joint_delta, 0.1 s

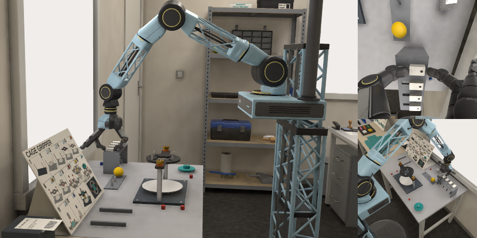R joints -7 58 -19 91 28 36 -22, 785 -76 113, 1 0 -100, 100 -9 1, 39, tips 0 -31 158, 30 125 157, 0 31 161, -30 122 159. Torso joints 650. Base. Camera 515 1873 574, -3 -99 -15, -100 2 3

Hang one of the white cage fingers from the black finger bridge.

R500500500501500500500492t500504499i500499501m500495497r500502498 B500500500
